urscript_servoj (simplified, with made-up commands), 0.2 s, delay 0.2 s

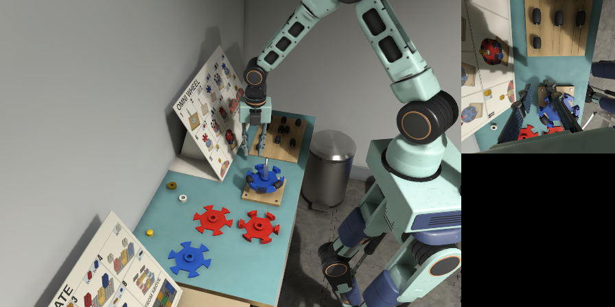R joints 54 40 20 110 -22 34 -102, 393 -282 88, 0 1 -100, -99 14 0, 31. Torso joints 410. Base. Camera 603 796 996, -10 -76 -65, -99 12 0
servoj([0.9454, 0.6941, 0.3483, 1.9215, -0.3778, 0.5999, -1.7819])
rq_move(198)
set_torso([0.410])
set_base([0.000, 0.000, 0.0000])

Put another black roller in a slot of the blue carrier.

servoj([1.0444, 0.7695, 0.2817, 1.8120, -0.3446, 0.6097, -1.7656])
